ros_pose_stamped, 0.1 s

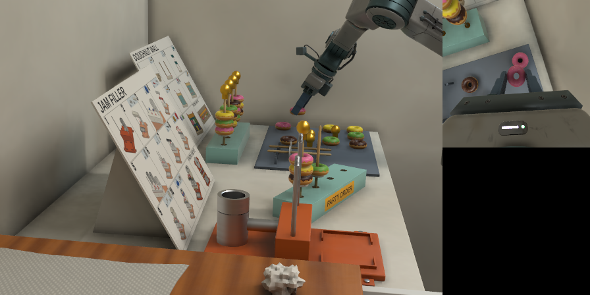R 514 -353 79, 45 -23 -86, -44 -90 1, 40. Base. Camera 922 1522 485, -9 -96 -27, -100 9 2
pose: {position: {x: 0.5144, y: -0.3528, z: 0.0785}, orientation: {x: 0.940, y: -0.219, z: 0.252, w: 0.063}}
gripper: {position: 0.0402}
base: {forward: 0.0000, left: 0.0000, turn_left: 0.000}

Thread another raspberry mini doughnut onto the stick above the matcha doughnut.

pose: {position: {x: 0.5197, y: -0.2976, z: 0.0974}, orientation: {x: 0.947, y: -0.191, z: 0.254, w: 0.056}}
gripper: {position: 0.0388}
base: {forward: -0.0002, left: 0.0000, turn_left: 0.000}
